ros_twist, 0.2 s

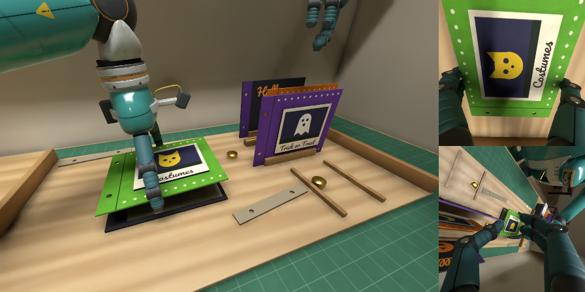R 466 -292 262, -42 57 -70, -41 57 71, 26, tips 0 -22 145, 12 21 146, -12 21 146. L 476 -3 46, 0 -8 -100, -100 0 1, 126, tips 0 86 139, 12 -83 141, -12 -83 141. Base. Head -19 30. Camera 193 -29 245, 82 -28 -50, -32 -95 0

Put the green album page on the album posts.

right_twist: {linear: {x: 0.000, y: 0.000, z: 0.000}, angular: {x: 0.00, y: 0.00, z: 0.00}}
right_gripper: {position: 0.026}
right_thumb: {thumb_x: 0.000, thumb_y: 0.000, thumb_z: 0.000}
right_index: {index_x: 0.000, index_y: 0.000, index_z: 0.000}
right_middle: {middle_x: 0.000, middle_y: 0.000, middle_z: 0.000}
left_twist: {linear: {x: -0.005, y: 0.000, z: -0.020}, angular: {x: 0.00, y: 0.00, z: 0.00}}
left_gripper: {position: 0.126}
left_thumb: {thumb_x: 0.000, thumb_y: 0.000, thumb_z: 0.000}
left_index: {index_x: 0.000, index_y: 0.000, index_z: 0.000}
left_middle: {middle_x: 0.000, middle_y: 0.000, middle_z: 0.000}
cmd_vel: {linear: {x: 0.000, y: 0.000}, angular: {z: 0.00}}
head: {pan: 0.00, tilt: 0.00}
